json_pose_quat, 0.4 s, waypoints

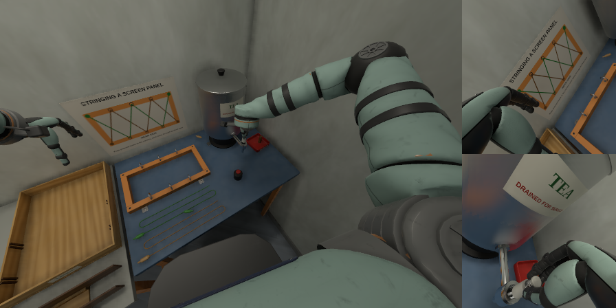R 532 -230 194, 0 0 -100, 84 -54 0, 8, tips 13 27 105, 20 48 105, 5 47 105. L 469 292 356, 0 0 -100, -100 0 0, 81, tips 13 10 103, 18 -89 104, 3 -90 105. Head -17 49. Camera 94 -23 667, 59 -20 -79, -30 -95 2
{"right": {"position": [0.532, -0.230, 0.194], "rotation": [0.001, -0.876, -0.482, 0.000], "gripper": 0.008, "thumb": [0.013, 0.027, 0.105], "index": [0.020, 0.048, 0.105], "middle": [0.005, 0.047, 0.105]}, "left": {"position": [0.469, 0.292, 0.356], "rotation": [0.001, 0.707, -0.707, 0.001], "gripper": 0.081, "thumb": [0.013, 0.010, 0.103], "index": [0.018, -0.089, 0.104], "middle": [0.003, -0.090, 0.105]}, "head": [-0.304, 0.854]}

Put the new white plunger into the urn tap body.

{"right": {"position": [0.532, -0.231, 0.189], "rotation": [-0.001, -0.876, -0.482, -0.018], "gripper": 0.000, "thumb": [0.013, 0.036, 0.102], "index": [0.018, 0.041, 0.103], "middle": [0.006, 0.044, 0.103]}, "left": {"position": [0.469, 0.291, 0.356], "rotation": [0.001, 0.704, -0.710, 0.001]}}
